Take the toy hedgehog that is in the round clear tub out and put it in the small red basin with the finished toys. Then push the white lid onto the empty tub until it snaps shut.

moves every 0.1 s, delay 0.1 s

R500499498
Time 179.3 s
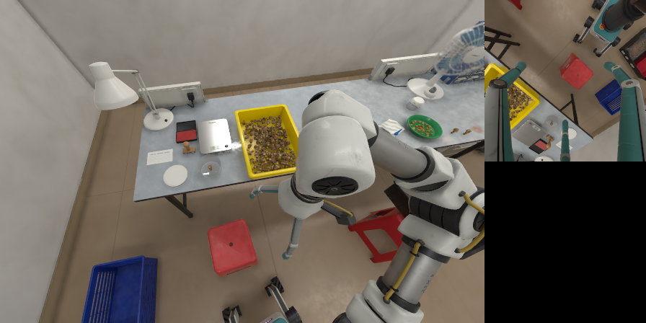C561 R526619276500600500411500455175t500404700i583548700m417548700e605587272

B503504504
B510516513
R496499499 B518529523
B524538530
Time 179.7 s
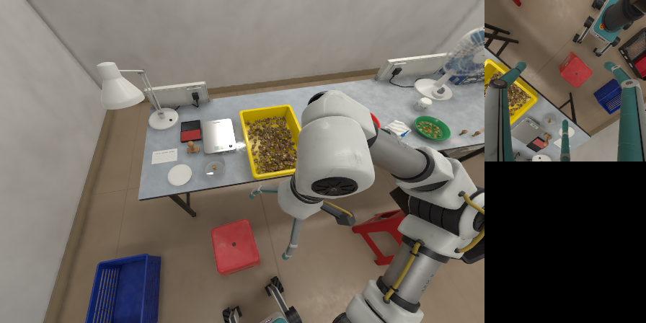C561 R525619275499600500411499455175t500404700i583548700m417548700e604587270

B524538531
B519530525
B510515514
hold
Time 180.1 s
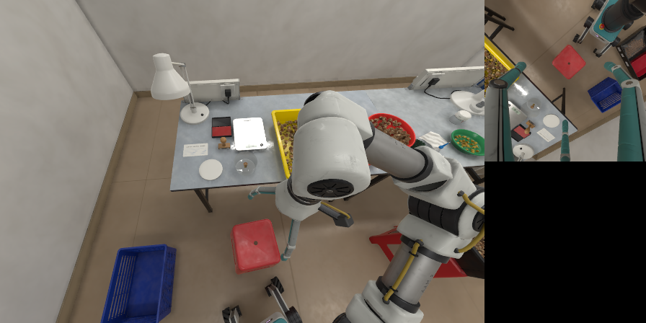C561 R526618275501600500411501455175t500404700i583548700m417548700e608586272

hold
hold
hold
hold
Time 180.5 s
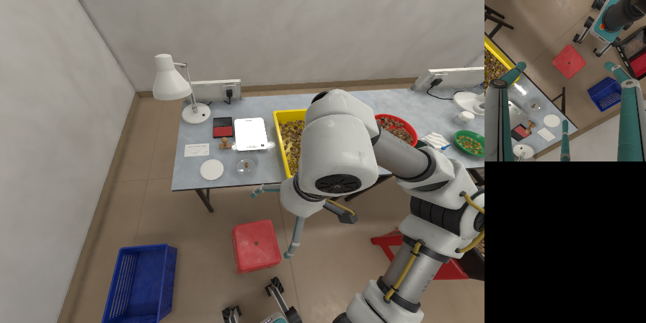C561 R527619276500600499411499455175t500404700i583548700m417548700e606588272

hold
hold
hold
hold
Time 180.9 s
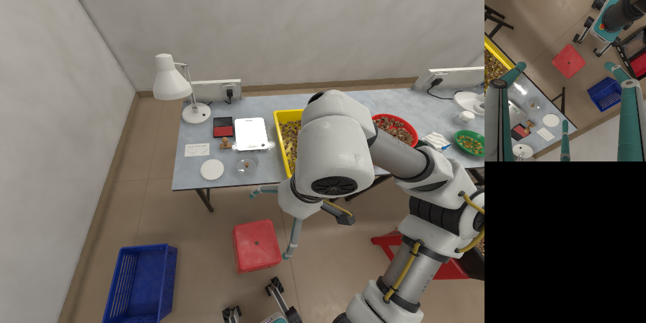C561 R526619276500600500411500455175t500404700i583548700m417548700e605587272

hold
R499504500e500507504
R498513501499500500500e499516508
R495527506498500499500e496529516
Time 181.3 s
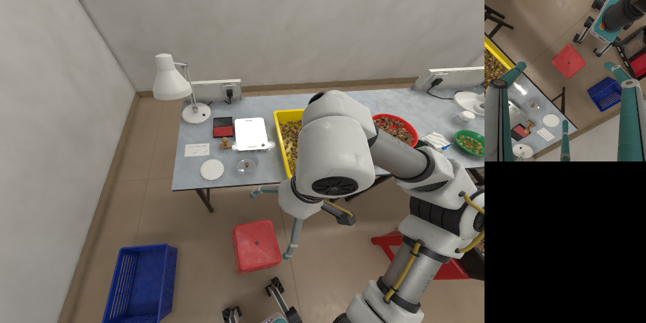C561 R526619275500600500411500455175t500404700i583548700m417548700e605587272

R492539512496500498500e492538522
R491543515495500498500e490541525
R492535512496500498500e491534521
R496520506
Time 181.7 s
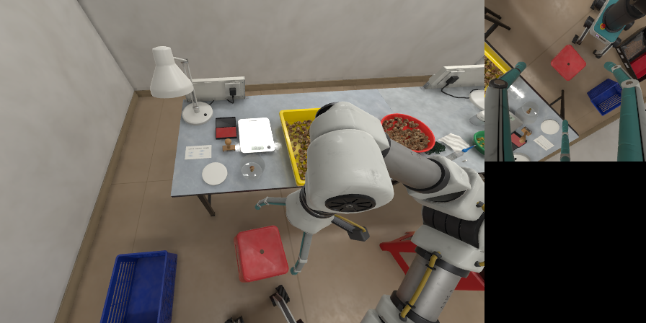C561 R530619267502600495411499455175t500404700i583548700m417548700e609584265

R498508501499500499500
hold
hold
hold
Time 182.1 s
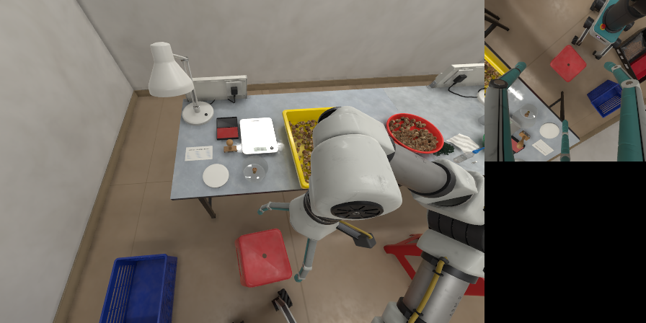C561 R532619265503600494411500455175t500404700i583548700m417548700e609585264

hold
hold
R497501506500498500500t500504500i497498500m503498500
R495503516500495500500t500509500i492495500m508495500
R491507530501492501500t500512500i490494500m510494500
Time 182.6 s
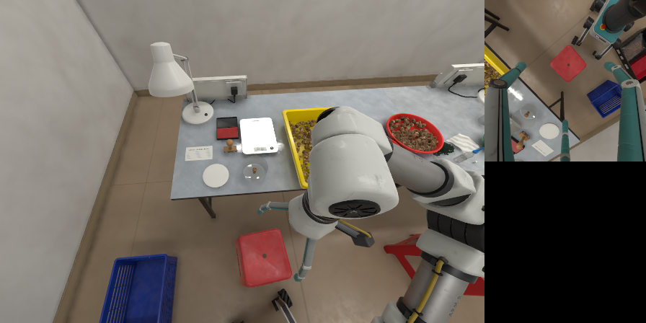C561 R531619265503600494411500455175t500405700i582547700m418547700e609586265

R488509542501489501500t500511500i490495500m510495500
R486511550502486501500t500511500i490495500m510495500e484510513
R484512554502485501500t500511500i491495500m509495500e481509513
R484513556502484501500t500511500i491494500m509494500e480509513
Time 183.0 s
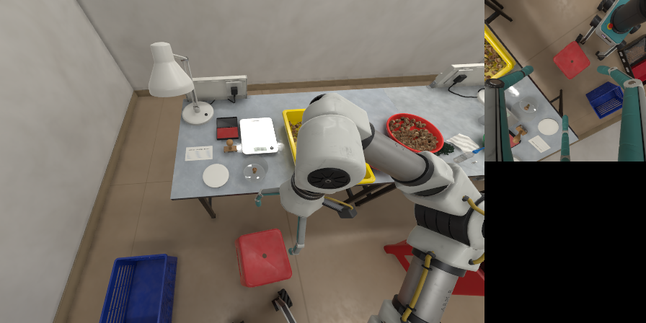C561 R528621277502600494416499446145t500421700i568540700m432540700e605588268

R484513556502484501500t500511500i491494500m509494500
R484513556502484501500t500511500i490494500m510494500
R484513556502484501500t500511500i490495500m510495500
R484513557502484501500t500511500i490495500m510495500
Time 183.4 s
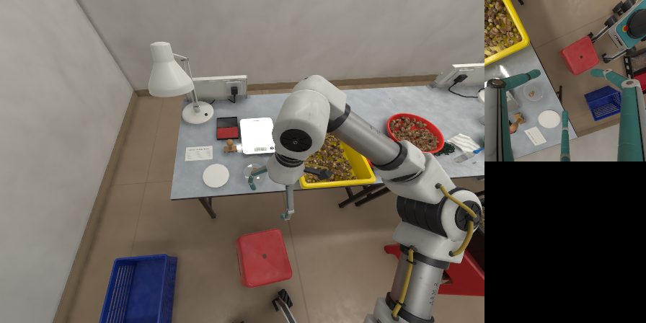C561 R523626295502600496427499432116t500437700i556532700m444532700e599590272

R484514556503485502500t500511500i490494500m510494500
R484516555503485502500t500512500i490494500m510494500
R485521554503485501500t500512500i490494500m510494500
R486528549503484501500t500512500i490494500m510494500
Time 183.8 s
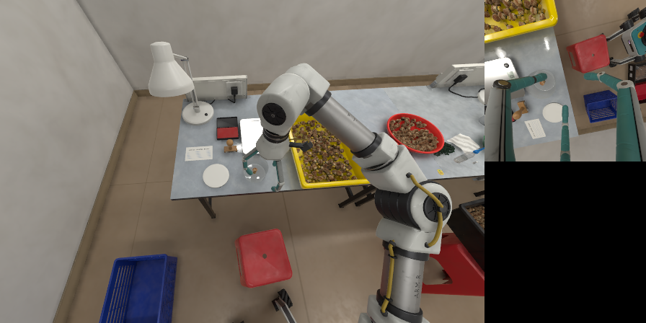C561 R518630313501600497440498420085t500452700i543525700m457525700e590593275

R488534543502485501500t500512500i489494500m510494500
R491538533502488501500t500512500i489494500m511494500
R494538523t500513500i489494500m511494500e493519509
R496532512t500512500i489494500m511494500e499516507
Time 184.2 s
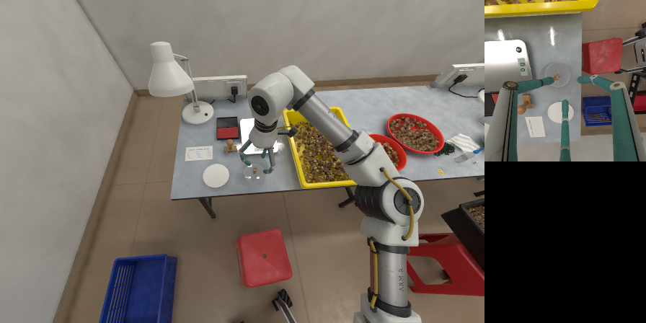C561 R514640328500600499454499411054t500468700i529517700m470517700e582598279

R498524505t500506500i495497500m505497500e502513505
R499515501501499500500t500504500i495497500m505497500e502509503
Rt500504499i495497499m505497499
Rt500511497i487492496m513492496
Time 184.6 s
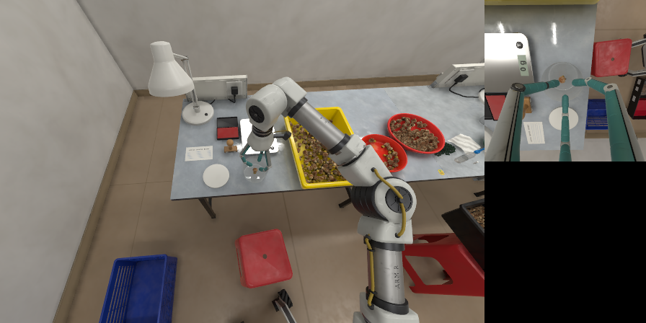C561 R514649331500600500456500410031t500480700i519511700m480512700e583601280

Rt500499500i499499500m501499500
hold
hold
hold
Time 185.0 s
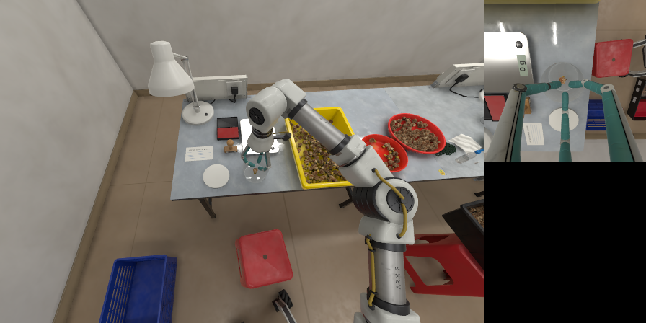C561 R514650331500600500457500410022t500482699i514508699m485508699e583601279

hold
R499498498
R499497497
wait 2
R499498498
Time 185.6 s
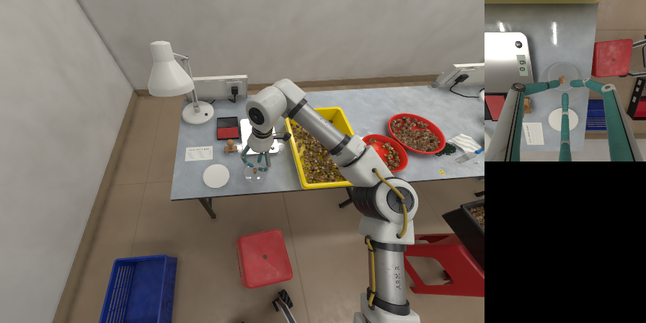C561 R514650331500600500457500410025t500481700i516509700m484509700e583601279

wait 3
R499504502
R499511505
R499519507
R499523506
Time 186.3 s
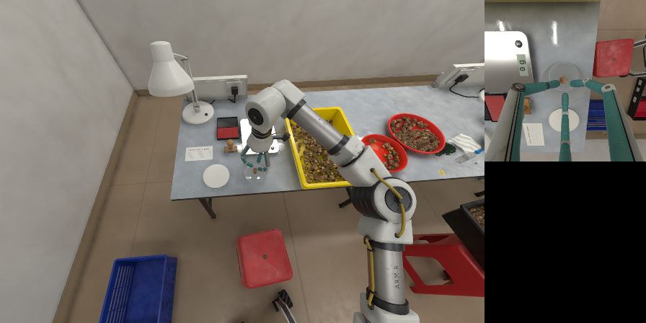C561 R513652332500600500457500410025t500481700i516509700m484509700e583601280

R500524503
R500523501
R500520500
R500516499
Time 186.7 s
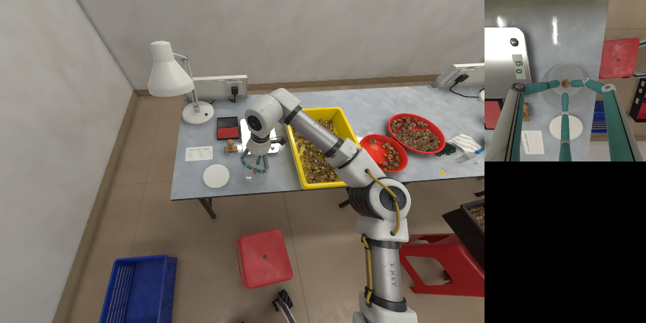C561 R513659333501600500457500410025t500481700i516509700m484509700e584605281

R500512498
R500509498
R500506498
hold
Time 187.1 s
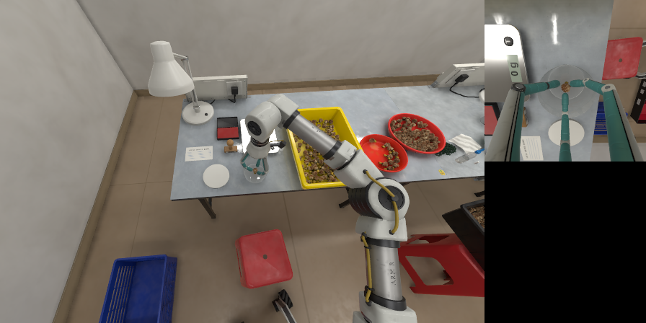C561 R513664333500600500457500410025t500481700i516509700m484509700e585607282

hold
hold
hold
Rt500505500i496498500m504498500
hold
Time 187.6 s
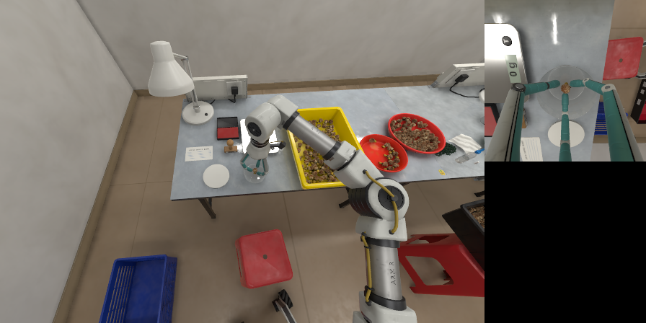C561 R513665333500600500457500410025t500481700i516509700m484509700e585607282

Rt500505500i496497500m505498500
Rt500505500i496497500m504497500
R499498499t500501499i499499499m501499499
Rt500505498i493497497m506496497
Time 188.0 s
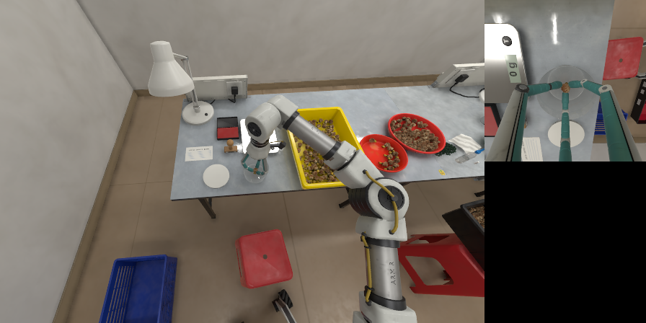C561 R513664333500600500457500410016t500486700i512507700m488507700e585607282

Rt500509496i488494495m511493495
Rt500511496i486492495m514492495
R500495498
R500489498i488491495
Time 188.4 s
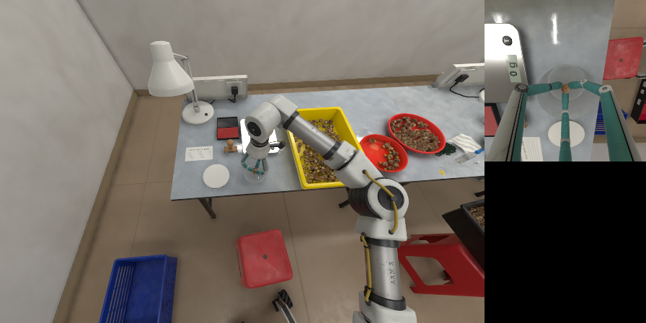C561 R513664334500600500457500410013t500487699i511507699m489507699e585607282

R500479498
R500469498
R501459499
R504450500
